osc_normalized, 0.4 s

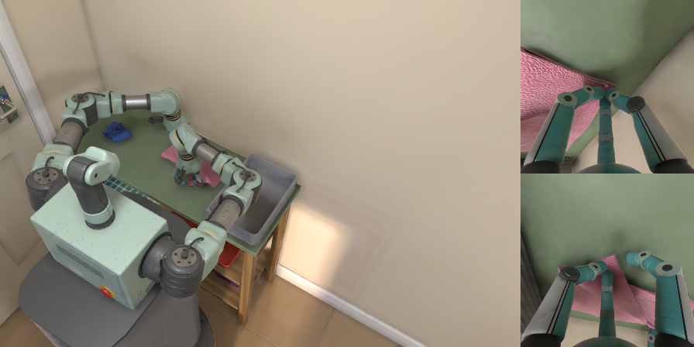R 476 78 17, 6 -6 -100, 29 96 -4, 23, tips 0 -10 147, 34 19 146, -9 5 147. L 619 236 29, 23 1 -97, 47 87 12, 0, tips 0 4 149, 11 -7 145, -3 -6 149. Base. Camera -315 -561 1388, 55 26 -79, 51 -86 7

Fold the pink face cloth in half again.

[0.005, -0.004, -0.002, 0.000, 0.000, 0.000, 0.96, 0.000, 0.047, -0.001, -0.019, -0.014, 0.003, 0.039, -0.024, -0.003, 0.000, 0.000, 0.000, 0.000, 0.000, 0.000, 0.95, 0.000, 0.000, 0.000, 0.000, 0.000, 0.000, 0.000, 0.000, 0.000, 0.000, 0.000, 0.000]
